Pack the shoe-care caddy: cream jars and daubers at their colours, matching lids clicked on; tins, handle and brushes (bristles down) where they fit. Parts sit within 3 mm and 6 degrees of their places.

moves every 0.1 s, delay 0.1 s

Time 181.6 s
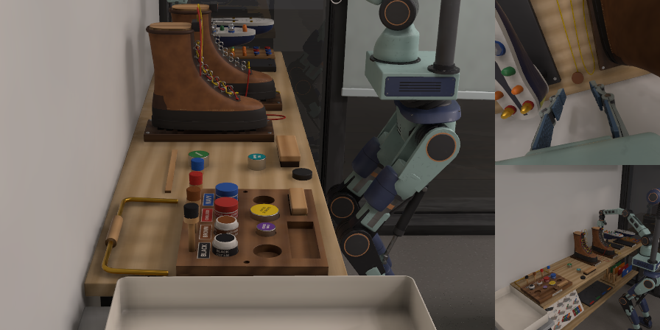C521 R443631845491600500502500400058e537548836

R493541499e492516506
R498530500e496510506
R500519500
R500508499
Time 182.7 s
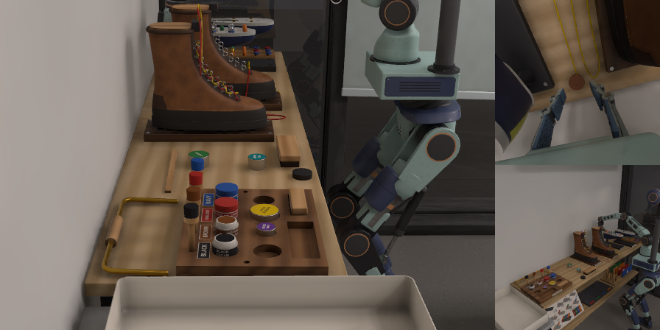C521 R440648845490599500502500400058e532557838

R498516502
R498521501
R497524500
R498523500
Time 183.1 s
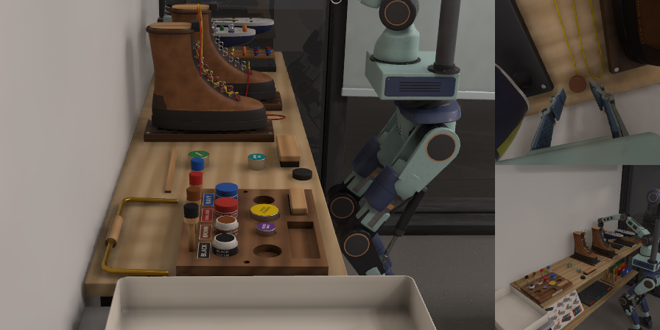C521 R440655845490599500502500400058e531560838

R498517500
R499510500
R499504500
hold
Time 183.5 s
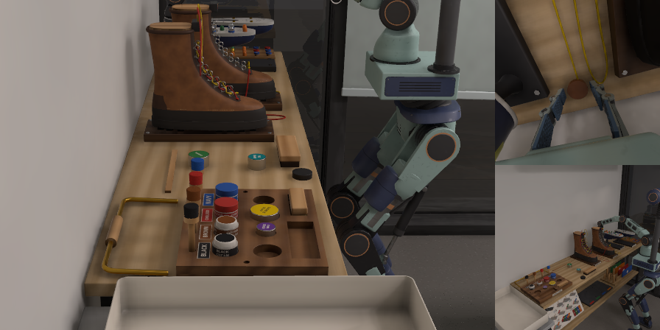C521 R439663845490599500502500400058e529565838

hold
R500500500500500500476
hold
hold
